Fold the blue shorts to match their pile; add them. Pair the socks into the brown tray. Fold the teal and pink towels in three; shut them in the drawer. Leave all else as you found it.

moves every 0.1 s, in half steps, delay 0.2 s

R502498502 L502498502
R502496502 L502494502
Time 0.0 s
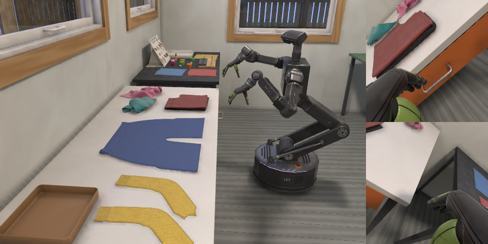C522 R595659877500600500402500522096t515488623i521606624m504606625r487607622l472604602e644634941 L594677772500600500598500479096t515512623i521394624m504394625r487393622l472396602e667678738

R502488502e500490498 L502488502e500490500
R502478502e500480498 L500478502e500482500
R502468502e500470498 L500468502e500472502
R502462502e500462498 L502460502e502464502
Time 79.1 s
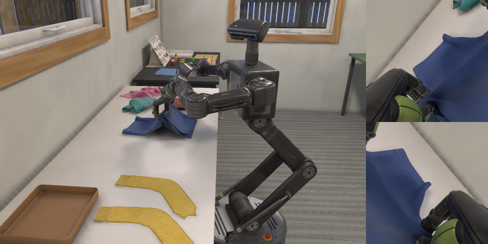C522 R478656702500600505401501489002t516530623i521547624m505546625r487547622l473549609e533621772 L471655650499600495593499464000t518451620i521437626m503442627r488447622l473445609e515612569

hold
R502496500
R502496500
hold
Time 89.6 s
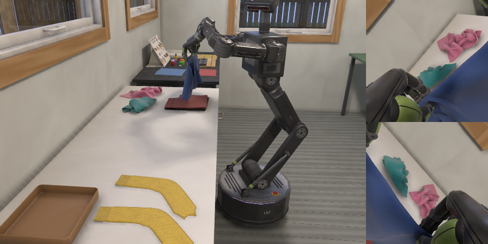C522 R517601806499600505401500488002t516530623i521547624m505547625r487547622l473549609e561589872 L510600755498600495593500464000t519451620i522437626m503442627r487448622l473446609e553570676

hold
hold
R501496496 L501496496 B500500499
R498496492500498500500 L500496492500498500500 B499500497
R495496489 L499498488 B499500495
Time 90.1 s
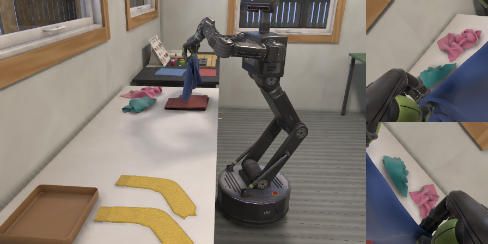C522 R517601806499600505401500488002t516530623i521547624m505547625r487547622l473549609e561589872 L510600755498600495593500464000t519451620i522437626m503442627r487448622l473446609e553570676

R494496485500496500500 L500498484500496500500 B498499492
R491496479500496500500 L499496478500496500500 B497499489
R488496476500496500500 L498496474500496500500 B496499487
R486496473500494500500 L497496470500494500500 B496499485
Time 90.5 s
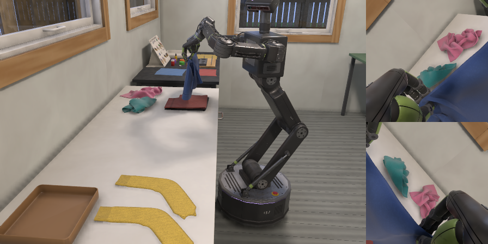C522 R516601806499600505401500488002t516530623i521547624m505547625r487547622l473549609e561589871 L510600755498600495593500464000t519451620i522437626m503442627r487448622l473446609e553571676

R482498467500492500500 L494498466500492500500 B496499483
R482498465500492502500 L494498464500492500500 B495499482
R479496464500492502500 L493498461500492500500 B495499480
R479496462500492500500 L495496458500492502500 B494499479
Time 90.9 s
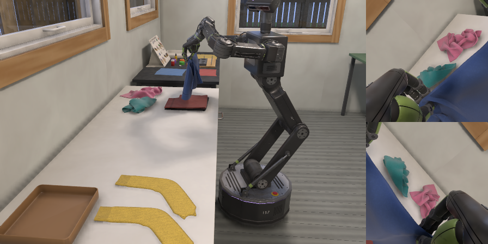C522 R516601806500600505401500488002t516530623i521547624m505547625r487547622l473549609e562590870 L510600755498600495593500464000t519451620i522437626m503442627r487448622l473446609e552571676

R478496458500492500500 L492496457500492502500 B494498478
R478496458500492500500 L492496457500492500500 B494498478
R476496458500492500500 L492496457500492500500 B494499477
R474498457500490502500 L492498457500490500500 B494499476
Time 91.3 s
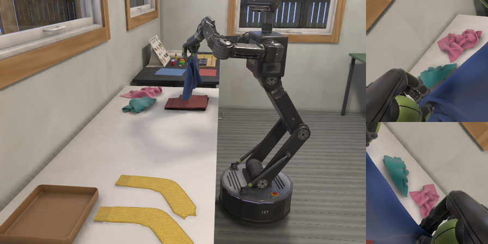C522 R517601806500600505401500488002t516530623i521547624m505547625r487547622l473549609e564591869 L510600755497600496593501464000t519451620i522437626m503442627r487448622l473446609e551572676

R476496456498490502500 L492498455500490500500 B494498477
R476496458498492500500 L492498457498492500500e512496471 B494498478
R479498462500492500500 L493496459498492500500 B494499478
R479498464500492500500 L493496461500492500500 B494499479
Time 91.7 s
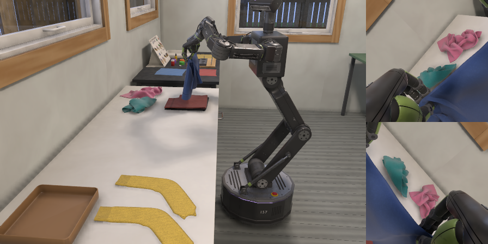C522 R516601806499600505401500488002t516530623i521547624m505547625r487547622l473549609e568591868 L510600755498600496593501464000t519451620i522437626m503442627r487448622l473446609e550573676

R482496465500492500500 L495498462500492500500 B495499481
R482496467500494502500 L494498466500492500500 B496499483
R483498471500494502500 L493496471500494500500 B496499484
R486498476500494500500 L494496475500496500500 B496499486
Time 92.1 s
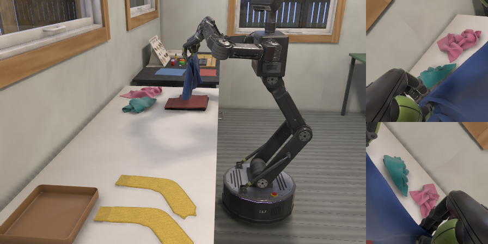C522 R517601807500600505401500489002t516530623i521547624m505547625r487547622l473549609e572591866 L510600755497600495593501463000t519451620i522437626m503442627r487448622l473446609e550573676

R490496482500496500500 L499496480500496500500 B497499489
R494496483 L500498484500496500500 B498499491
R495498487500498500500 L499498488 B498499494
R496498493 L500498492 B499500496
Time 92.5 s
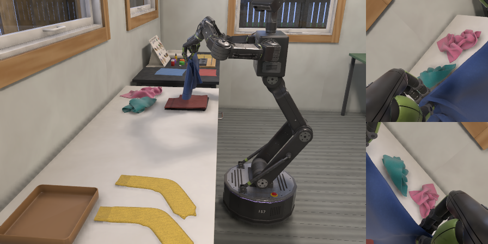C522 R517601807499600505401500489002t516530623i521547624m505547625r487547622l473549609e575590865 L510600756498600495593501463000t519451620i522437626m503442627r487448622l473446609e549573676

hold
hold
hold
L502496500500498500500
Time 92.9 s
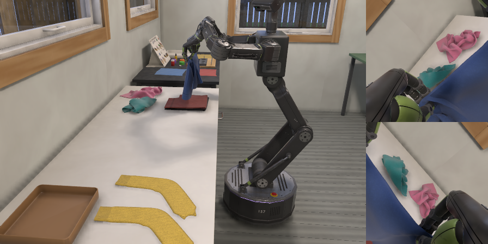C522 R517601807500600505401500489002t516530623i521547624m505547625r487547622l473549609e575590865 L510600756498600495593500463000t519451620i522437626m503442627r487448622l473446609e549573676

hold
hold
hold
hold
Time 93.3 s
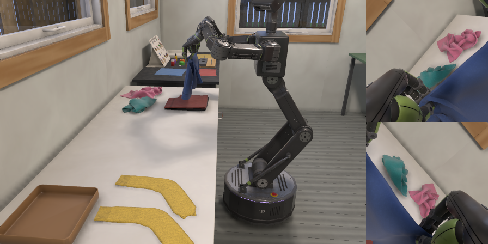C522 R517601807500600505401500489002t516530623i521547624m505547625r487547622l473549609e575590865 L510600756498600495593500463000t519451620i522437626m503442627r487448622l473446609e549573676

hold
R476504501503500512500 L476504501501500512500
R448510506503500524500 L448512506503500524500
R436514508504500528500 L438514506504500528500
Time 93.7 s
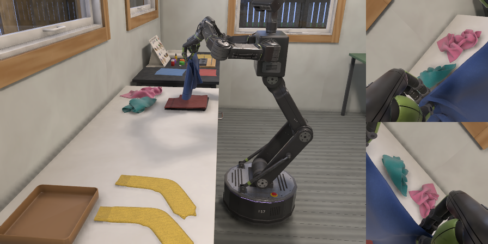C522 R516601807498600505401499489002t516530623i521547624m505547625r487547622l473549609e575590865 L509600756497600496593502463000t519451620i522437626m503442627r487448622l473446609e549573676

R436514508505500530500 L438514506505500530500
R438512506505500532500 L438514506505500530500
R438512506503500532500 L440514506505500530500
R438514506503500530500 L440512507505500530500i498522491e497522505
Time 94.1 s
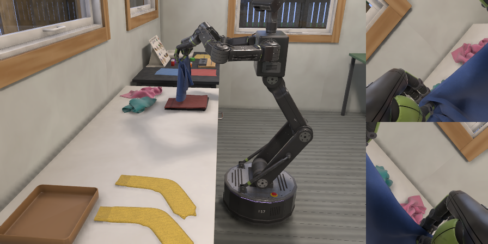C522 R501605808478597509403479489002t516530623i521547625m505547625r487548622l473549609e576594864 L494604757476597498591522464000t519451620i522436626m503442627r487448622l473446609e549578677

R438514508505500530500e501522494 L438514506503500530500e497522507
R438514508505500530500 L438514506503500530500
R436512508505500532500 L438514508505500530500
R436516506505500532500 L438516508505500530500
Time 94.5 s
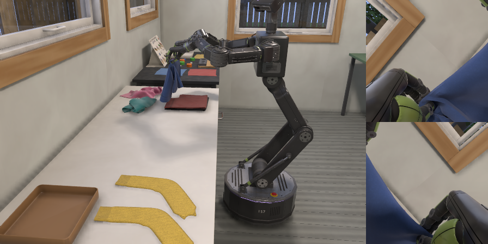C522 R486608810457590511410459488002t516531623i521547625m505547626r487548622l473549609e576600863 L479607758456590500584541465000t519451620i521436626m503442627r487448622l473446609e548583678

R442512505502500528500 L442514505505500530500
R466508504502500518500r500499499 L466508504504500520500
R490500500
hold
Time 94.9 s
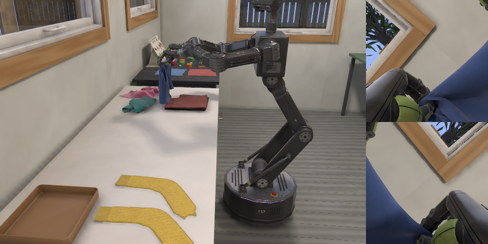C522 R472611811441579513420442486002t516531623i522547625m505548626r487548622l473549609e576606860 L465611760439579502574558466000t519451620i521436626m503442627r487448622l473446609e548590681

hold
hold
hold
hold
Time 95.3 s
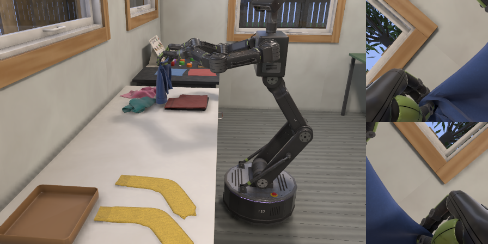C522 R471611811439578514421441486002t516531623i522547625m505548626r487548622l473549609e576607859 L465610760437578503573560466000t519451620i521436626m503442627r487448622l473446609e548592681

L502496500
R504496501
L504494501
hold
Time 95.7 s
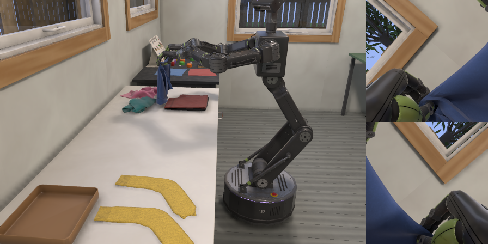C522 R471611811439578514421441486002t516531623i522547625m505548626r487548622l473549609e576607859 L464610760437578503573560466000t519451620i521436626m503442627r487448622l473446609e548592681

hold
L502496500
hold
R504502499 L504502499
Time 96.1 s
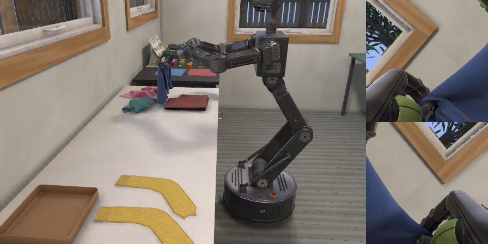C522 R471611812439578514421441486002t516531623i522547625m505548626r487548622l473549609e576607859 L465610760437578503573560467000t519451620i521436626m503442627r487448622l473446609e548592681

R506516499500498502500 L506516499
R508528498 L508528498e502510500
R508534498 L508534498
R508532498 L507534496500502500500
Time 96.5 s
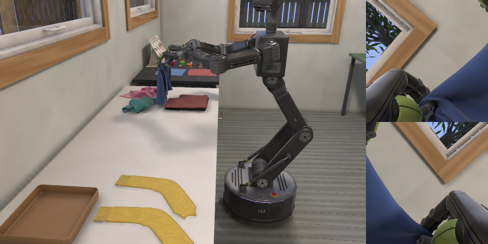C522 R472614811439578513421440485002t516531623i522547625m505548626r487548622l473549609e576608860 L465613760437578503573560467000t519451620i521436626m503442627r487448622l473446609e548593681

R508534498 L509536496
R510532498 L512530497
R516532498 L516530498
R520530498e513514505 L520530498
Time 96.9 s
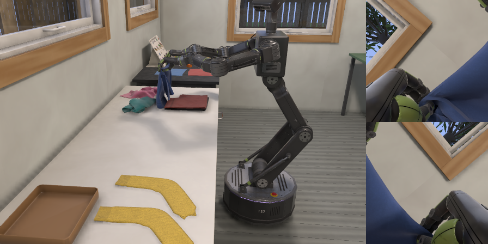C522 R473622811438578513421440485002t516531623i522547625m505548626r487548622l473549609e579612860 L466621760438578503573560466000t519451620i521436626m503442627r487448622l473446609e549596680

R522528497 L522530497
R524524497 L524524497
R528516496 L530514495
R534504496500500498500 L534504494500500498500
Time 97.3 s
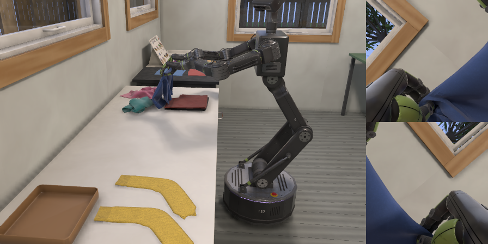C522 R477629811438578513421440485002t516531623i522547625m505548626r487548622l473549609e582616860 L470628759438578503573560466000t519451620i521436626m503442627r487448622l473446609e550601679

R536498496 L536498494e503496487
R536500494500500498500 L536498494500500498500
R536500494500500498500 L534500494
R536498494500500498500 L536500496499500496500
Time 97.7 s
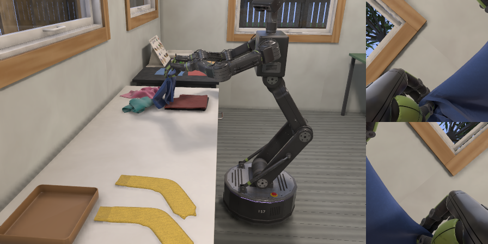C522 R484631810439578513421441486002t516531623i522547625m505548626r487548622l473549609e585618863 L477630758438579503573559466000t519451620i521436626m503442627r487448622l473446609e552602676

R536500496500500498500e511498512 L536500494
R534502496500500498500 L536500494
R534504494500500498500 L536504494500500498500
R536508496501500496500 L536508494499500496500
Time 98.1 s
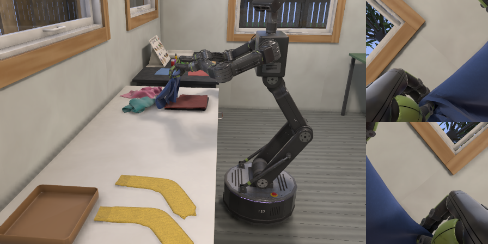C522 R491631809440579512420442486002t516531623i522547625m505548626r487548622l473549609e588619865 L484630757440580503574558465000t519451620i521436626m503442627r487448622l473446609e553603673

R536510496 L536510494
R536512494500500498500 L536510496500500498500e505502493
R536510494500500498500 L534510496500500498500
R536510496 L534510494500500498500
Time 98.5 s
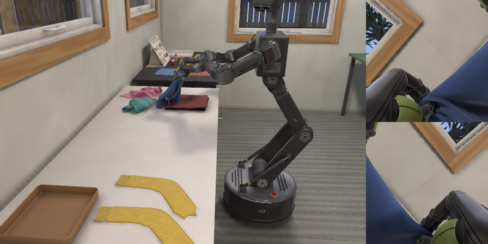C522 R499634808442580512419444486002t516531623i522547625m505548626r487548622l473549609e591621867 L492633756441581503575556465000t519451620i521436626m503442627r487448622l473446609e555605671

R534512496500500498500 L536512494499500496500
R534514494499500496500 L536512494
R536516494 L536518494
R536522494500500498500e516506507 L536522496500500498500
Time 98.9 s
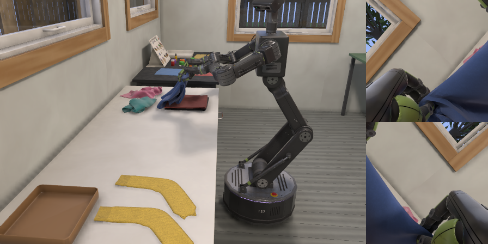C522 R506637807443581512418445486002t516531623i522547625m505548626r487548622l473549609e595623869 L499635755443582503576554465000t519451620i521436626m503442627r487448622l473446609e557606669

R536524494 L536524496499500496500
R534524494502500498500 L536524494
R534526496501500496500 L536524494500500498500e507510496
R536524496 L536524494
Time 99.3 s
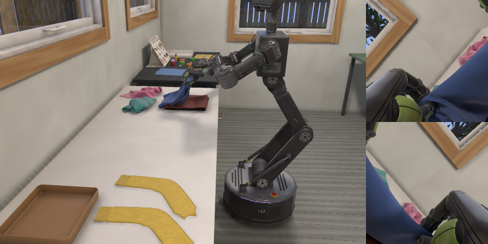C522 R513642806444582512417446486002t516531623i522547625m505548626r487548622l473549609e599625870 L507641754444583502577553465000t519451620i521436626m503442627r487448622l473446609e559609668

R536524496500500498500 L536524494500500498500
R536526494 L534524494
R530526495 L532526497500500498500
R528528496 L530528495
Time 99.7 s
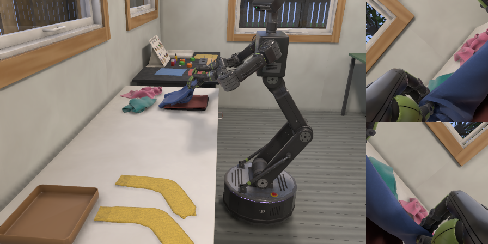C522 R521648805446583512416448486002t516531623i522547625m505548626r487548622l473549609e604627871 L514647753445584502578552465000t519451620i521436626m503442627r487448622l473446609e561612666

R526528496 L526528496
R528528496 L526528496
R528528496 L528528496e508512500
R528528496 L530528495
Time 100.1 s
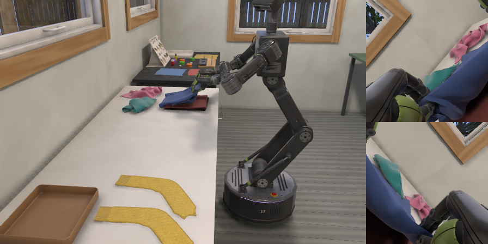C522 R526654804446583512416448486002t516531623i522547625m505548626r487548622l473549609e608630871 L520653752446584502578551465000t519451620i521436626m503442627r487448622l473446609e564617666

R526528498e515506501 L528528496
R526530498e515506501 L528528496
R526532496e518508498 L528530496
R528532496 L528532496
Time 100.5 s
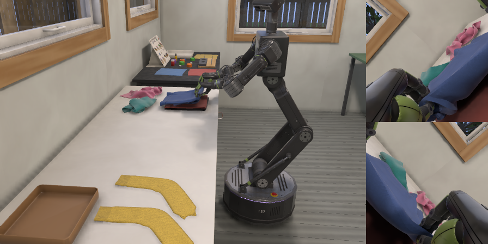C522 R532661804446584512416448486002t516531623i522547625m505548626r487548622l473549609e613633871 L525660751446584502578551465000t519451620i521436626m503442627r487448622l473446609e566620666

R528532496 L528532496
R526528496 L524528497
R516514496 L514514499
R506504499 L506504499
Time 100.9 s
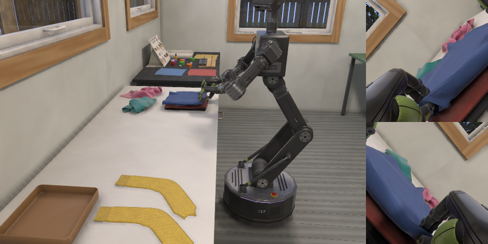C522 R537668803446583512416448486002t516531623i522547625m505548626r487547622l473549609e617635871 L531667751446584502578551465000t519451620i521436626m503442627r487448622l473446609e569624666

hold
hold
R506498499 L506498499
R510498500 L510496498
R512496499 L512496497
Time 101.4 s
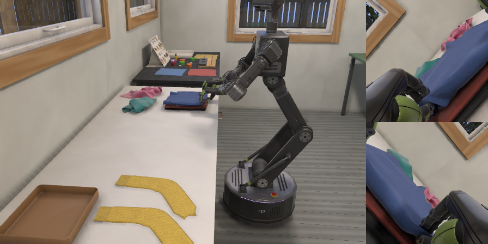C522 R538669803446583512416448486002t516531623i522548625m505547626r487547622l473549609e619635870 L532668751446584502578551465000t519451620i521436626m503442627r487448622l473446609e570625666

R514496497 L512496499
R512496497 L512496499
R510494498 L510496500
L506498499
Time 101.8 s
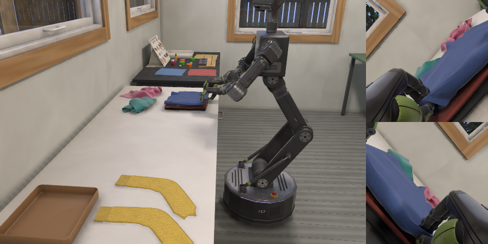C522 R541669802446584512416448486002t516531623i522548625m505547626r487547622l473549609e620635871 L534668750446584502578551465000t519451620i521436626m503442627r487448622l473446609e571626665

R504498501 L504498499
hold
hold
hold
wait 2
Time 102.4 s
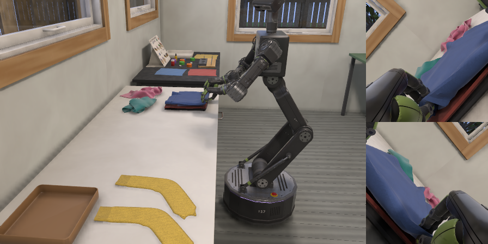C522 R542669802446584512416448486002t516531623i522548625m505547626r487547622l473549609e620635871 L535668750446584502578551465000t519451620i521436626m503442627r487448622l473446609e571626665

L502500500
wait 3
R502496500t503529488i497484492m500493495r500503501l499502501 L502496500t500483491i499519493m501511495r500497500l499498501
R502494500t501512496i499503500m499509500r499512502l497513502 L502494500t498503500i500506497m501498498r500487501l498488502
R502492500t499491500i500525502m499520500r499529502l498526501 L502494500t497526504i500490499m501485499r500477501l499479501
R502492500t499482501i500526500m500529501r499527499l501526499 L502494500t496534504i500485499m501480499r501482500l501478499
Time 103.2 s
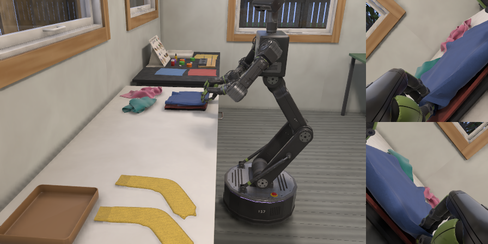C522 R542669802446584512416448486002t516531623i522548625m505548626r487548622l472550610e620635871 L535668750446584502578551465000t519451620i521436626m503442627r487448622l472446609e571626665

Rt499478502i499525499m500522500r501518498l502515499 L502494498t497532503i500483501m500482500l501488499
R500494500t500489501i499512499m500512499r501507498l502509498 L500494498t499515501i500492501r500492499l501492499
R500492498 L500494500t500504500i500498500m500497499
R502492498t500501500 L502492500
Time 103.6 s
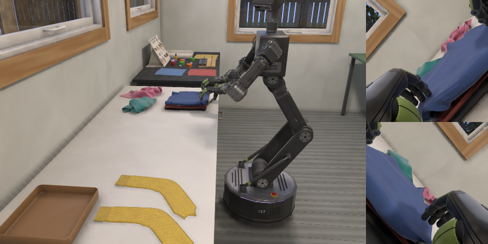C522 R542668802446584512416448486044t515517624i521575626m504576626r486577622l472577610e620635871 L535667750446584502578551465044t515482624i521422625m504423626r488426622l472422610e571626665

R502494500l500501500 L502492500e494494501
R502494500 L502494500e494494501
R502494500 L502494500e496498501
R504494499 L504492499
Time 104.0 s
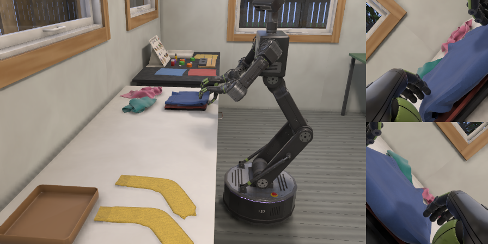C522 R541667802446584512416448486050t515514624i521580626m504579625r487579621l472582609e620635871 L535666750446584502578551465051t515486624i521420625m504420625r487420621l472419610e571625665

R508488498 L508488498500500502500
R512482497 L512482497
R516480498 L516480496
R516480498 L516480498
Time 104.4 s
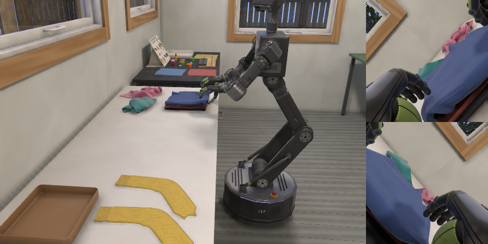C522 R542665802446584512416448486050t515514624i521580626m504579625r487579621l472582609e620635871 L535664750445584502578552465051t515486624i521420625m504420625r487420621l472418610e570625665

R516480498e497494503 L516482498
R516480498e497494503 L516480498
R514480497 L514480499
R512480499500500498500 L510478498500500498500
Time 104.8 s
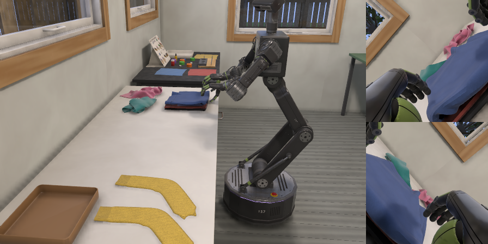C522 R545661802446584512416448486050t515514624i521580626m504579625r487579621l472582609e620634872 L538660750445584502578552465051t515486624i521420625m504420625r487420621l472418610e571625664

R497470507498496490500 L494472493500504490500
R481460517494492481500 L477464487501506479500
R472456521493490477500 L467458483502508475500e487432462
R474456520492488475500 L468458485502508475500e490432463
